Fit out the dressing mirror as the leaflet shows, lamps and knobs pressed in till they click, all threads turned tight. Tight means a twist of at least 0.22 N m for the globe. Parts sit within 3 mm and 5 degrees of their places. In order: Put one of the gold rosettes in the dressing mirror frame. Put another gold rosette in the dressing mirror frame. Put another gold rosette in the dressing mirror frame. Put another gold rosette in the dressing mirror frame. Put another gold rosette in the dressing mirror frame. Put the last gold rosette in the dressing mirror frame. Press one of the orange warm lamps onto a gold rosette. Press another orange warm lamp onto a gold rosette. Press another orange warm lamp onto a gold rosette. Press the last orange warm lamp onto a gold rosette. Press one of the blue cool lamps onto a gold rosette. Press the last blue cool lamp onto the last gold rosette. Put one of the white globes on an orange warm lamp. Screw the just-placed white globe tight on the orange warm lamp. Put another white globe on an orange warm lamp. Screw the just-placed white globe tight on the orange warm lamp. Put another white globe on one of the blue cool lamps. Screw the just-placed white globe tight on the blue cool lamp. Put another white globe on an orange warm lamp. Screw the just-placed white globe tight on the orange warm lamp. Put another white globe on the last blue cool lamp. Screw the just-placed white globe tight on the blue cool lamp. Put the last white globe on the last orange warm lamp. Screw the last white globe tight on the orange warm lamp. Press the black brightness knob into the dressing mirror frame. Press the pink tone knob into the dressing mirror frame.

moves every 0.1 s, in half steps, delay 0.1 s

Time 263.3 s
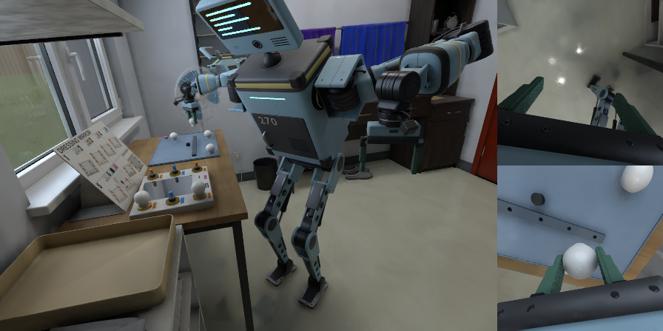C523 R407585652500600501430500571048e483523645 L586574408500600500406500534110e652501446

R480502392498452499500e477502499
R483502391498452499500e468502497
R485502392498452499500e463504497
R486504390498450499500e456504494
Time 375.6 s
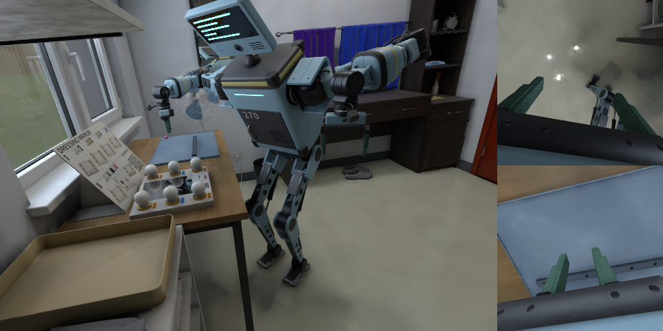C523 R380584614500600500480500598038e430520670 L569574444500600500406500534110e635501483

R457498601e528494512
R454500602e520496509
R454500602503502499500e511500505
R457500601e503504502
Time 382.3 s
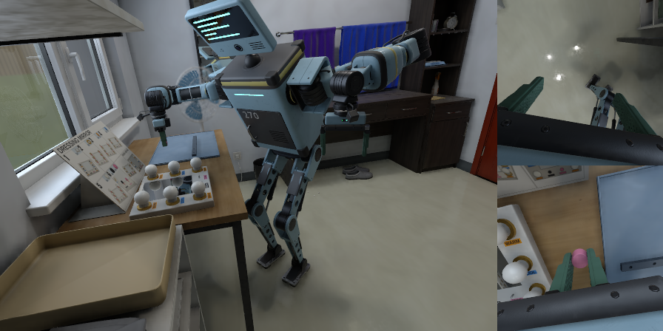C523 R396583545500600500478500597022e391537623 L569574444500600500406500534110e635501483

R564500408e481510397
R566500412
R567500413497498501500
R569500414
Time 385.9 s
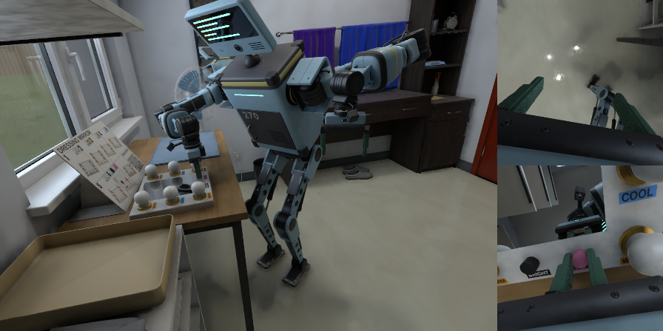C523 R440605494504600501476500597022e400554560 L569574444500600500406500534110e635501483

R500512500
R500516500
R502520501
R502524501
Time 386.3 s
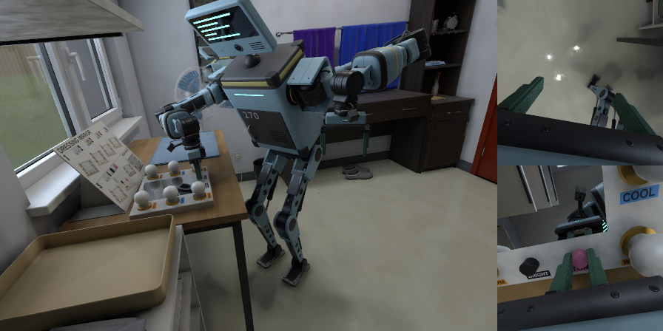C523 R440605494504600500476500597022e400554560 L570574445500600500406500534110e635501483

R502528501
R500500500
hold
hold
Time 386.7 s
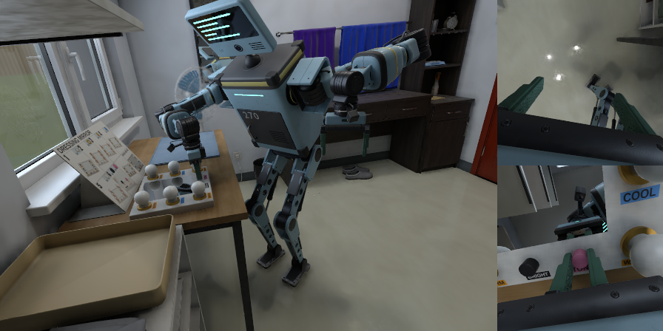C523 R440605494504600501476500597022e400554560 L569574444500600500406500534110e635501483

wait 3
R500496500
R500494500
hold
hold
R500500500
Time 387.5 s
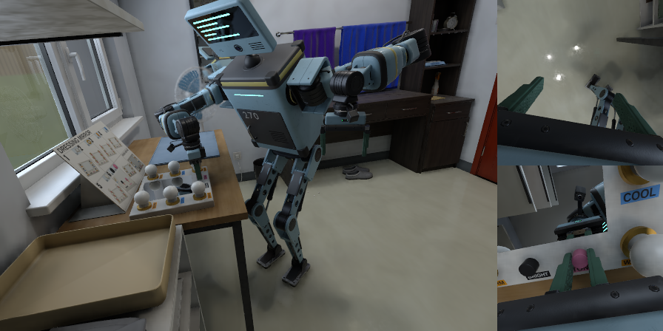C523 R440605494504600501476500597022e400554560 L569574444500600500406500534110e635501483

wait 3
R500498500500500500516
R500496500
R500494500
R502496501501500498500
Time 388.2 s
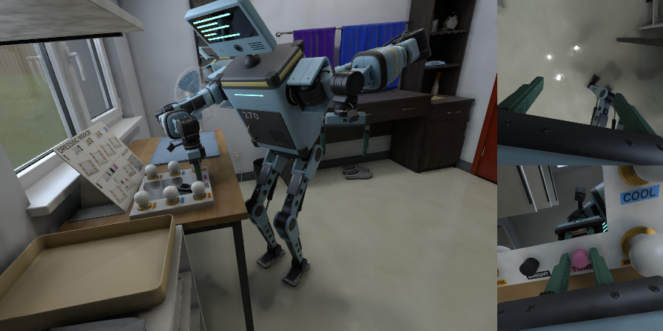C523 R440605494504600501476500597039e400554560 L569574444500600500406500533110e635501483

hold
hold
R500494500
R500480500
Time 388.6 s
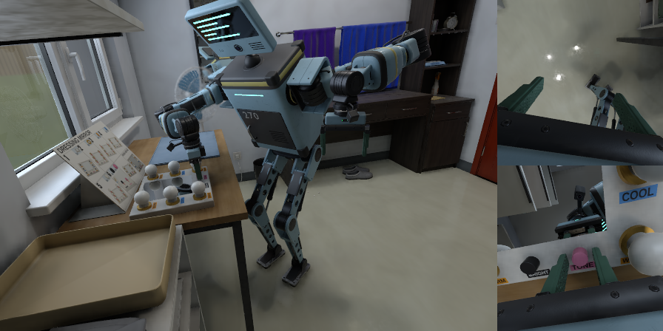C523 R440604494504600501476500597038e400554560 L569574444500600500406500534110e635501483

R498460499
R497442501499500504500
R497434501498500506500
R500446500499500504500
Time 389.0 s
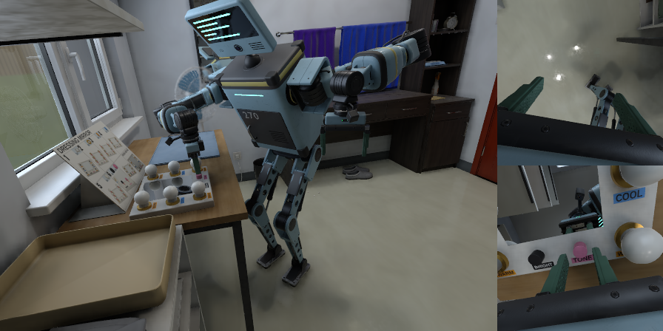C523 R440594494502600500476500597038e399548559 L569574444500600500406500534110e635501483

R498464499499500504500
R498484499
hold
R500500500
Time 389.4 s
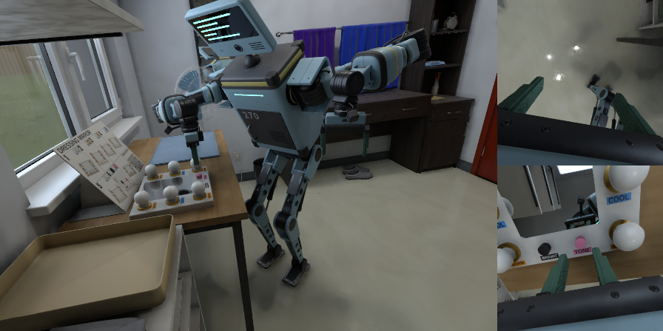C523 R440588494500600500476500597038e399545558 L569574444500600500406500534110e635501483

hold
R498498506
R494492523
R487486544500502500540
R478478567500500500540
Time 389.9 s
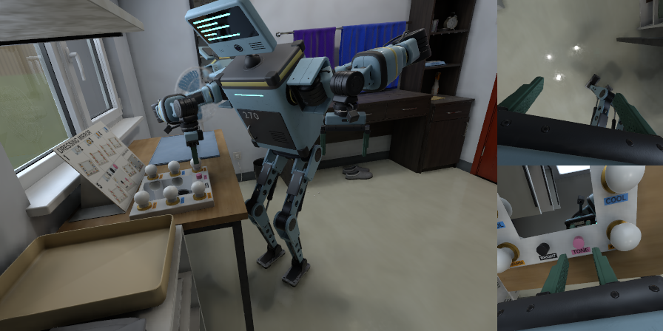C523 R439587496500600500476500597038e398545560 L569574444500600500406500534110e635501483

R474472584500500500533
R474468591
R471468594
R470468596e480474593
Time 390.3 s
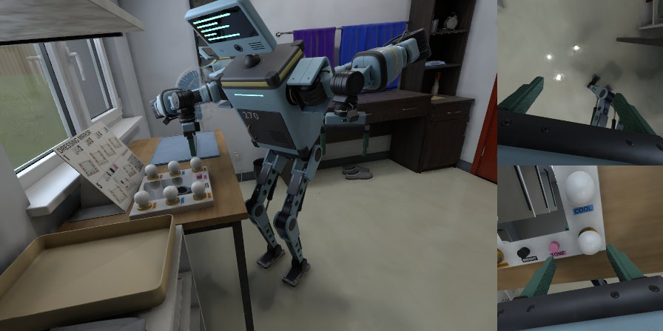C523 R434582513500600499476501597080e391543575 L569574445500600500406500534110e635501483

R471468592
R473468588502500501500
R476472581
R480480561
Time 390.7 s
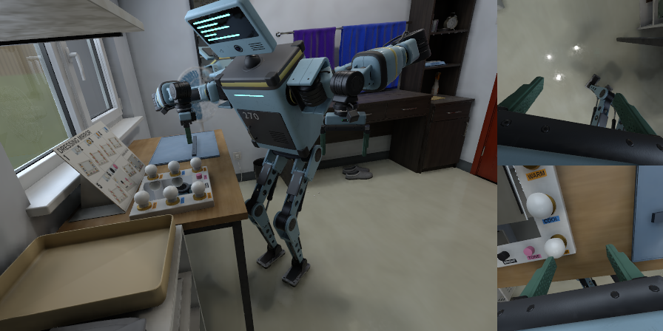C523 R428575532500600499476501597080e387538596 L569574444500600500406500534110e635501483

R487488537
R496494517
hold
hold
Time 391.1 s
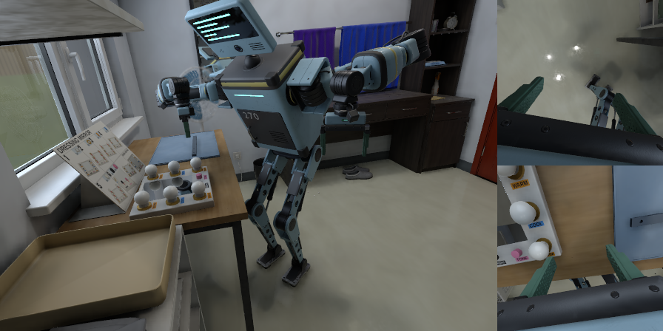C523 R425572542500600500476500597080e388536606 L569574445500600500406500533110e635501483

hold
hold
hold
hold
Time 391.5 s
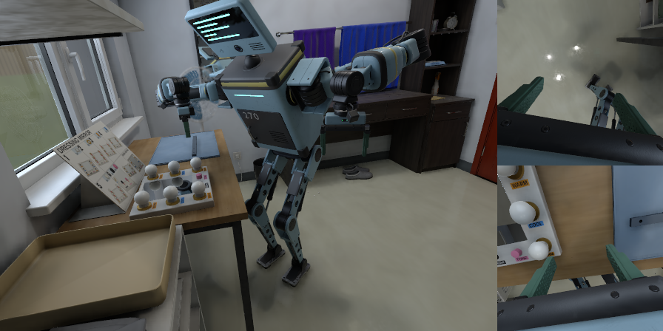C523 R425572542500600500476500597080e388536606 L569574444500600500406500534110e635501483

hold
hold
hold
hold
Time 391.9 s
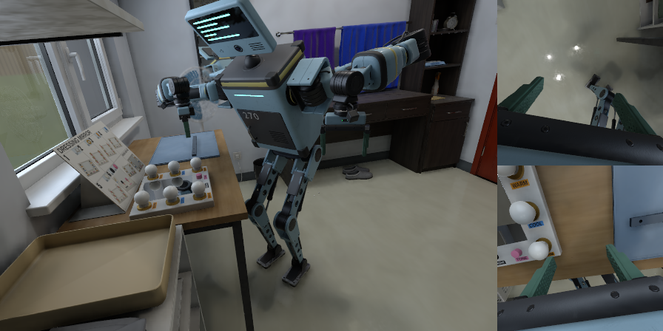C523 R425572542500600500476500597080e388536606 L569574444500600500406500534110e635501483

done
